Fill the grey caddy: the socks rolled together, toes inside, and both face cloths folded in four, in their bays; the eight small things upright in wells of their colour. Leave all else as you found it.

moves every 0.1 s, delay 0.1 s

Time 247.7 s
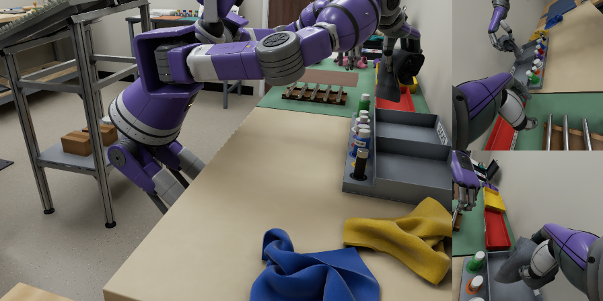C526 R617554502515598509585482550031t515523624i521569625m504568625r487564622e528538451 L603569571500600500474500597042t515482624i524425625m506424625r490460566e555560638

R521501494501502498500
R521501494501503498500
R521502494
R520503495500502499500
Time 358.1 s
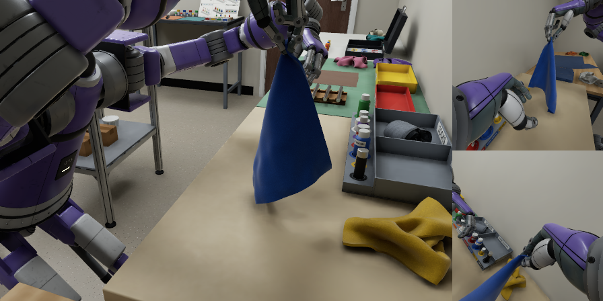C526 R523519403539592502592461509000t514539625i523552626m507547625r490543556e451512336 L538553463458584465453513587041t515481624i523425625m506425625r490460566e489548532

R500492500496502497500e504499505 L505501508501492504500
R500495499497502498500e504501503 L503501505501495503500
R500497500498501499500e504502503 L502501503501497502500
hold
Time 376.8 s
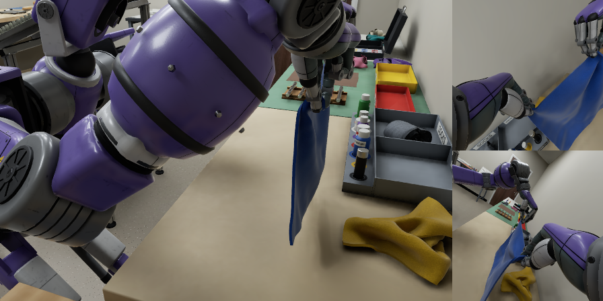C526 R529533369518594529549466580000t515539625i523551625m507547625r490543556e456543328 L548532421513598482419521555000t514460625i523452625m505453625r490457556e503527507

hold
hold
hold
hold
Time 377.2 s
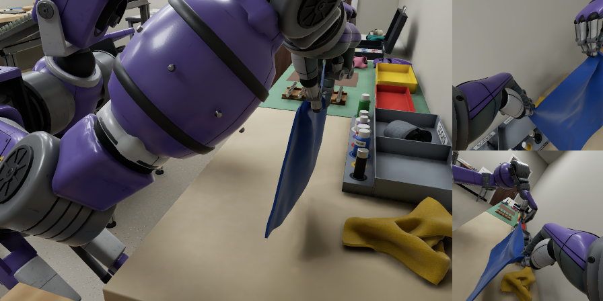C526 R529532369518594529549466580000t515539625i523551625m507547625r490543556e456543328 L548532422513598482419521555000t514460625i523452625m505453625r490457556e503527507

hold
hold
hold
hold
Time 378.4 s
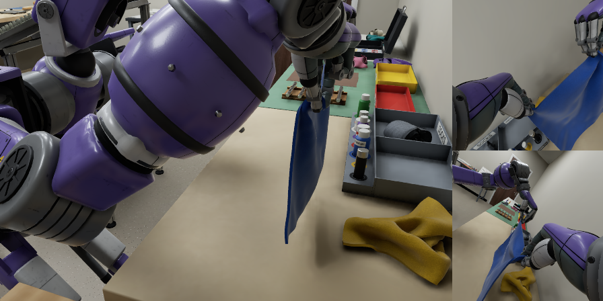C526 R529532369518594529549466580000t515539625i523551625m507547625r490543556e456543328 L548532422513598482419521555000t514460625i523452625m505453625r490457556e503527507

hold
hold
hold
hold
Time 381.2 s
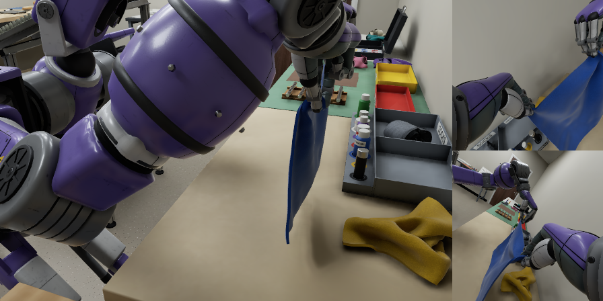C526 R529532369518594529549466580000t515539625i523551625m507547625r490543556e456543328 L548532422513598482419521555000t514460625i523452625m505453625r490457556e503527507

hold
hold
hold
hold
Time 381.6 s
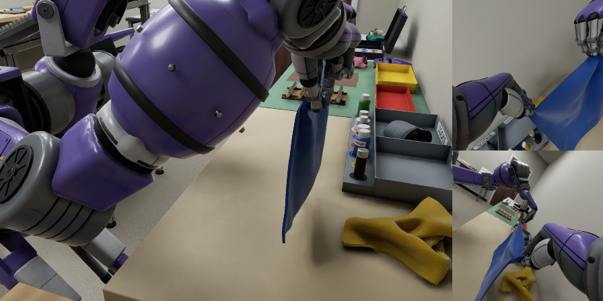C526 R529532369518594529549466580000t515539625i523551625m507547625r490543556e456543328 L548532422513598482419521555000t514460625i523452625m505453625r490457556e503527507

hold
hold
hold
hold
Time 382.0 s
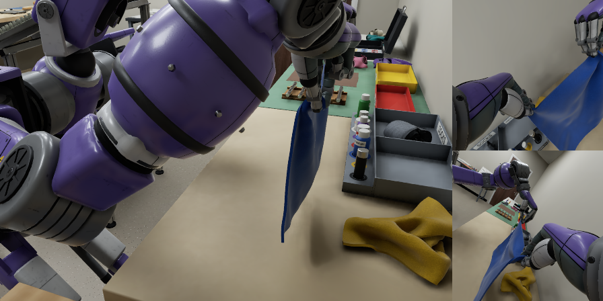C526 R529532369518594529549466580000t515539625i523551625m507547625r490543556e456543328 L548532422513598482419521555000t514460625i523452625m505453625r490457556e503527507

hold
hold
hold
hold
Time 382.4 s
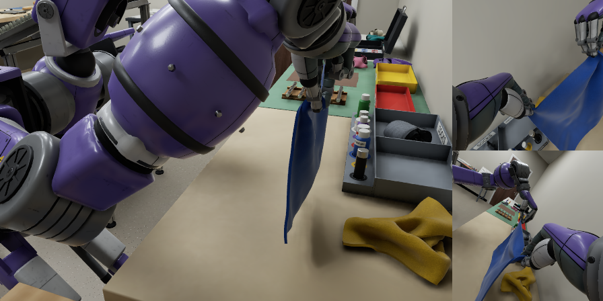C526 R529532369518594529549466580000t515539625i523551625m507547625r490543556e456543328 L548532422513598482419521555000t514460625i523452625m505453625r490457556e503527507

hold
hold
R502501499 L502501499
R504503498499500501500 L504502498
R506505497498500501500 L506504497501500501500
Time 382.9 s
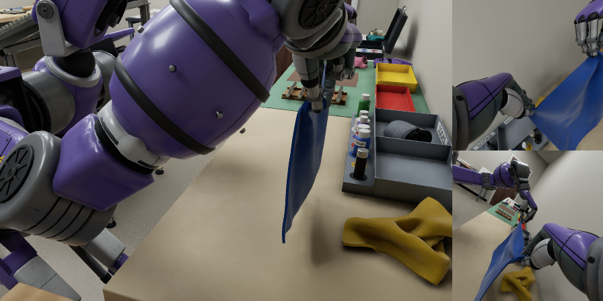C526 R530533368517594529549467580000t515539625i523551625m507547625r490543556e456543328 L549533421513598482419521555000t514460625i523452625m505453625r490457556e503527507

R508506496497500501500 L508506496
R511508495497500502500 L510509495501500501500
R511510495496501502500 L509511495502500501500
R507512497496501502500 L504513497502501502500
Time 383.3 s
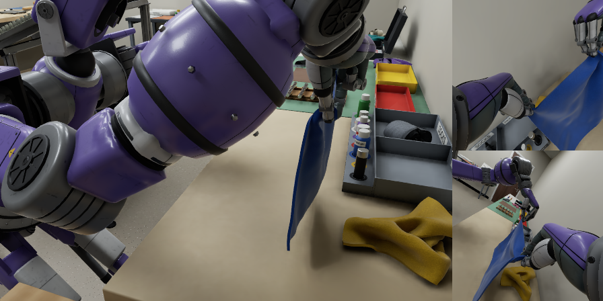C526 R534536366515596525550471581000t515539625i523551625m507547625r490543556e458541330 L552536419511598484418518555000t514460625i523452625m505453625r490457556e504528504

R501514499496500502500 L498515500502502502500
R496515501496500502500e496505495 L493514503
R492514503497500502500e493506492 L490513504502501500500
R489513504498500502500 L489512504502502501500
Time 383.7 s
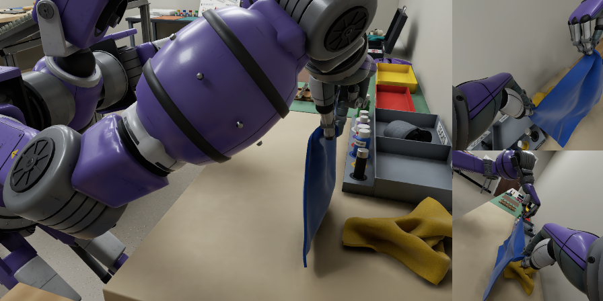C526 R533542366512597519551477583000t515539625i523551625m507547625r490543556e459542330 L551542420509599486419515557000t514460625i523452625m505453625r490457556e505530505

R489512504498500501500 L489512503502502501500
R489511504 L489511504502501501500
R488511504499500501500 L489511504502501501500
R488511504499500501500 L488511504502502501500
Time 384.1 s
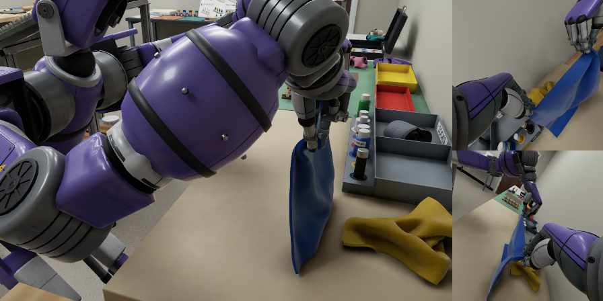C526 R528548368511598517552480583000t515539625i523551625m507547625r490543556e455547326 L546547421507599489420513559000t514460625i523452625m505452625r490457556e504532508

R488511504499500501500 L489511504502502502500
R488511504499500501500 L489511504
R488512504499500501500 L488511504502501501500
R488511504499500501500 L488511505502502501500e496500507
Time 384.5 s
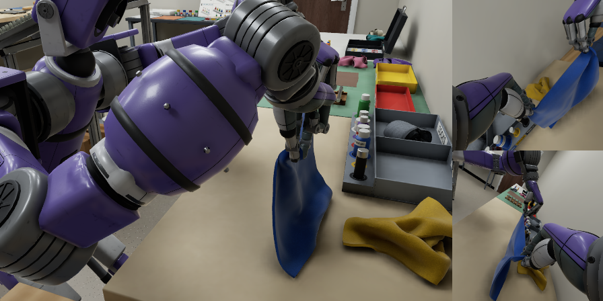C526 R523553370510598515552482583000t515539625i523551625m507547625r490543556e451551323 L540552423506599491421510561000t514460625i523452625m505452625r490457556e503534511

R488511504499500501500 L488511505502502501500
R488511504498500501500 L488510504501501501500
R488511504 L488511504502501502500
R488511504499499501500 L489511504502502502500
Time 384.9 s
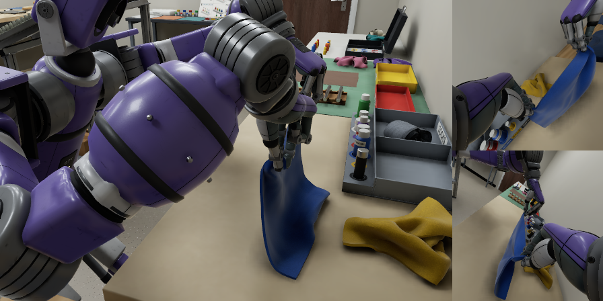C526 R517558372509599513553485584000t515539625i523551625m507546625r490543556e446555320 L534558425504600494422507563000t514460625i523452625m505452625r490457556e501535514

R487511504499499501500 L489511504502502501500
R488511504499500501500 L489511504502502501500
R488511504499500501500 L488511505502502501500
R488512504499500502500 L488511505502501501500
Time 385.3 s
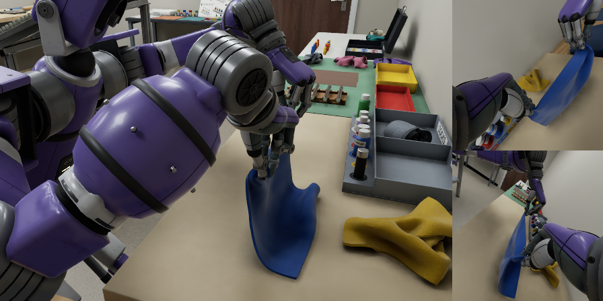C526 R512563374508599512552486584000t515539625i523551625m507546625r490543556e444557318 L530562427502600496424504565000t514460625i523452625m505452625r490457556e501537516

R488511504498500501500e491502495 L488511504502501501500
R488510505498500501500e490500494 L488510504502502501500
R487510505e491502495 L487509505502502502500
R486509505499500501500 L487508505502502502500
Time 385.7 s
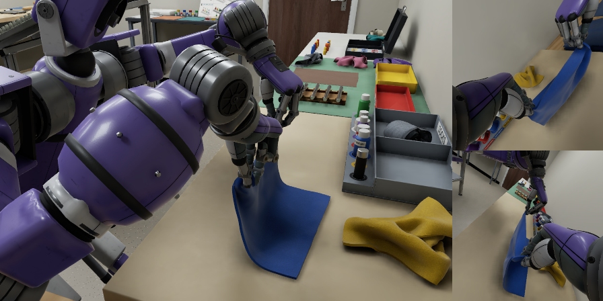C526 R507567376506599509552489584000t515539625i523551625m507546625r490543556e440558316 L524567429501600499425501566000t514460625i523452625m505452625r490457556e500538518

R485506504 L486506505502502502500
R485504505499500501500 L485505505502503502500
R485504505 L486504505
R487503504 L488503505501502501500
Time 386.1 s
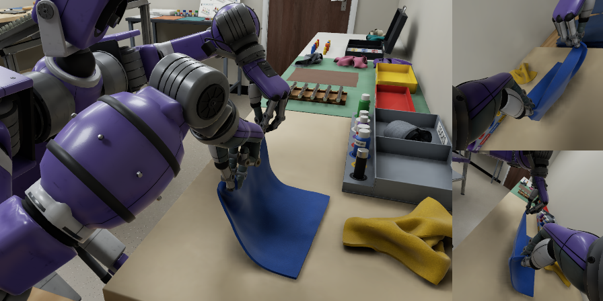C526 R500570378506600508553490584000t515539625i523551625m507546625r490543556e436560314 L518570431498600502427497569000t514460625i523452625m505452625r490457556e498539520

R489502504 L490502504501502502500e496497505
R493501502 L493501503
R496501501499500501500 L495500502501501501500
hold
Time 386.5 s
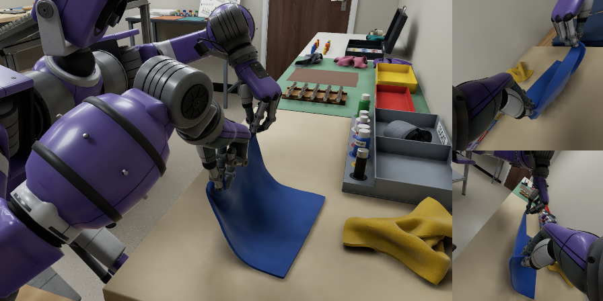C526 R496571380505600508553491584000t515539625i523551625m507546625r490543556e433560313 L514570433496600503429495570000t514460625i523452625m505452625r490457556e497539522

R499500500
hold
hold
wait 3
Re496492497
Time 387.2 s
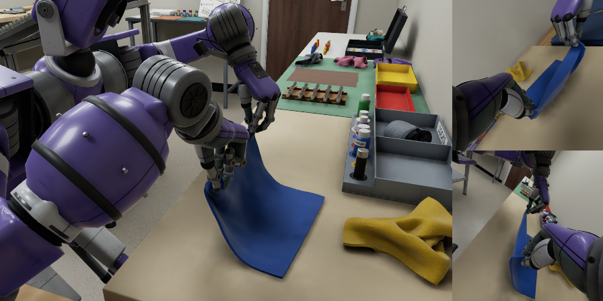C526 R495571380505600507553491585000t515539625i523551625m507546625r490543556e433560313 L513570433496600503429495570000t514460625i523452625m505452625r490457556e497538522

Re493484495
Re492481495
Re493481496
hold
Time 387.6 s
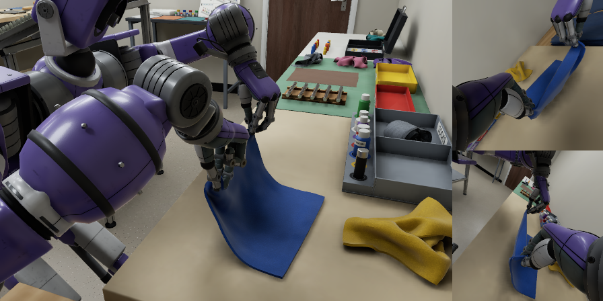C526 R495571380505600507553491585000t515539625i523551625m507546625r490543556e430552311 L513570433496600503429495570000t514460625i523452625m505452625r490457556e497539522

Re498494499
hold
hold
R502500498 L503500499
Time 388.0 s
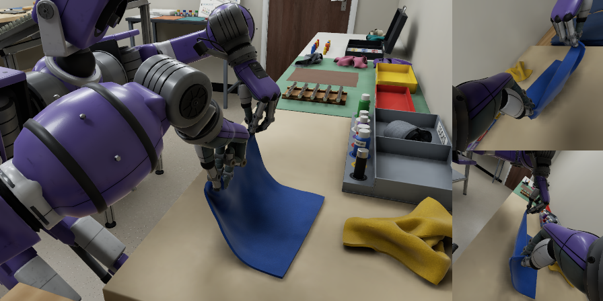C526 R495571380505600507553491585000t515539625i523551625m507546625r490543556e429551311 L513570433496600503429495570000t514460625i523452625m505452625r490457556e497539522

R504502497500501500500 L505501498501500500500
R507503497499502500500 L508503496502499501500
R510504496499502501500 L511504495502499501500
R512505495498503501500 L514505494502498501500
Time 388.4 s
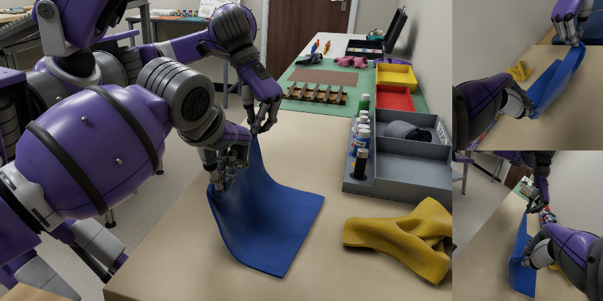C526 R498572379505600507554492584000t515539625i523551625m507546625r490543556e431551311 L516571432495600505428493569000t514460625i523452625m505452625r490457556e499539520

R513506494498503501500 L516506493503498501500
R513506494499503501500 L517505493503498502500
R513507494499503501500 L516505492503498502500
R513507495498503501500 L516506493503498501500
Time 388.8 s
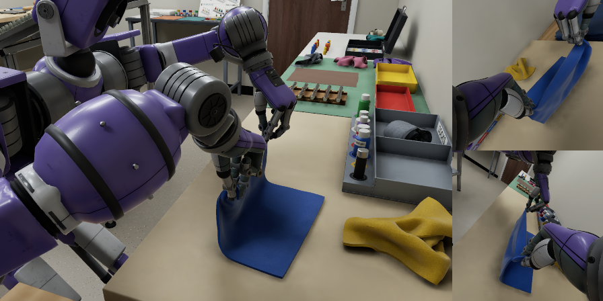C526 R503575377503600505558494581000t515539625i523551625m507546625r490543556e434552313 L522573429492599509426488567000t514460625i523452625m505452625r490457556e503539514

R512507495498503500500 L516506493503498501500
R511508495499503500500 L515507493503498502500
R510510495499503501500 L514508493503498502500e506498487
R510511495 L514509494503497501500e505498489
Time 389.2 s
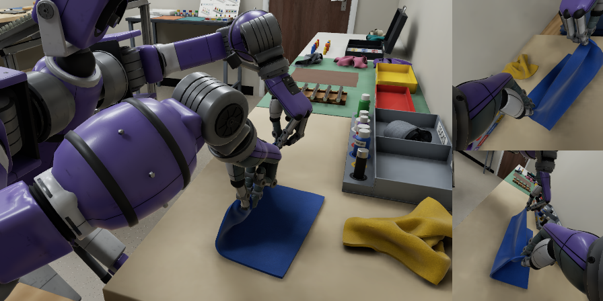C526 R508578375502600503561496579000t515539625i523551625m507546625r490543556e436553314 L528576426489599513425483564000t514460625i523452625m505452625r490457556e505539509

R510511496499502500500 L514510495502497501500
R509511496499503500500 L513512494502498502500
R509511496499502501500 L512512494503498503500
R509512496499502501500e502500501 L512512495503498502500
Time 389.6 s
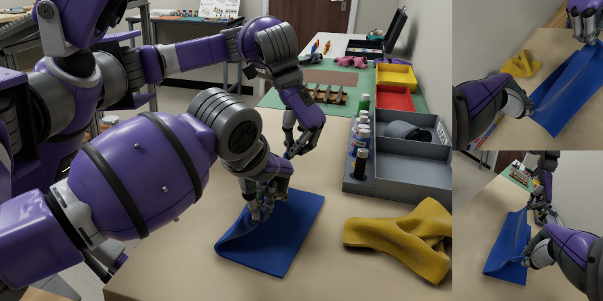C526 R512583373501600502564498577000t515539625i523551625m507546625r490543556e437555314 L534581423485598516423478560000t514460625i523452625m505452625r490457556e508540504

R509512496499502500500 L512513495502498502500
R508512496499502500500 L511513495502498502500
R507513497499502500500 L511513495502497502500
R506513497499502500500 L510515495503497502500
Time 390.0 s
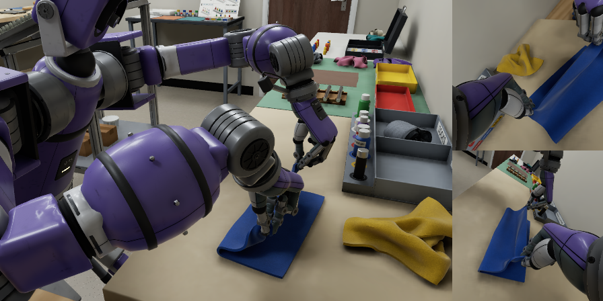C526 R516588371500600501566499575000t515539625i523551625m507546625r490543556e439556315 L539586421481596520422473557000t514460625i523452625m505452625r490457556e510541498

R506514497 L509515496502498502500
R505514497500502500500 L507515497502498501500
R504514498 L506516497502498501500
R504512498500501500500 L506514497502498501500
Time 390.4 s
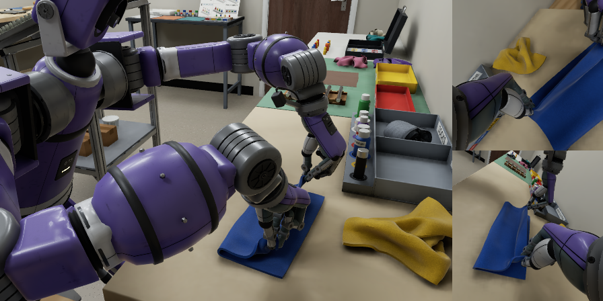C526 R518594370500600500568500573000t514539625i523551625m506546625r490543556e440558316 L543593419477595522421469553000t514460625i523452625m505452625r490457556e511544493

R503510498500501500500 L505511498
R502507498 L503507499501499501500
R501504499 L501505499
hold
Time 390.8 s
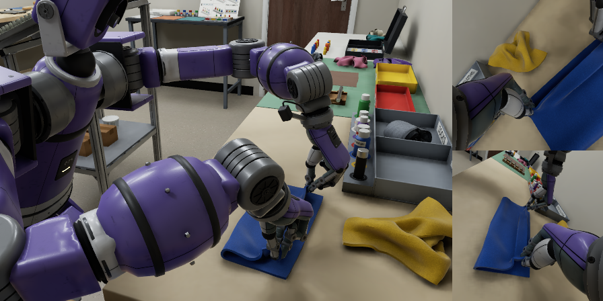C526 R520599369500600500569499573000t514539625i523551625m506546625r490543556e440560316 L545598418475594524420466550000t514460625i523452625m505452625r490457556e512546490

R500501500
hold
hold
R500498500 L500497501
R499495500 L499495501499500499500e499493503
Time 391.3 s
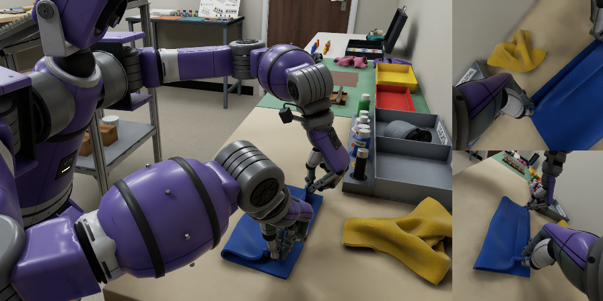C526 R520599369500600500569499573000t514539625i523551625m506546625r490543556e440561316 L545598418475594524420466550000t514460625i523452625m505452625r490457556e512547490

R499490500 L498492501499501499500e498493506
R498487501 L497489502499501499500
R498484501 L496486503498501498500
R497482501 L496484503498502498500
